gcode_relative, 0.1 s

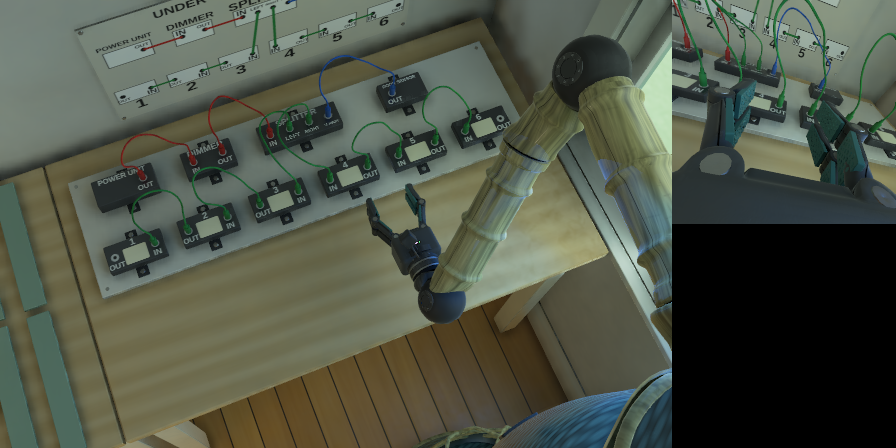R 671 -123 106, 96 -17 -21, -17 -99 0, 71. Camera 224 287 1571, 30 -19 -94, -53 -85 0

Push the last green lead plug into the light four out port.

G91 G1 X-7.1 Y1.5 Z2.4 A0.2 B0.5 C0.1 S105.6
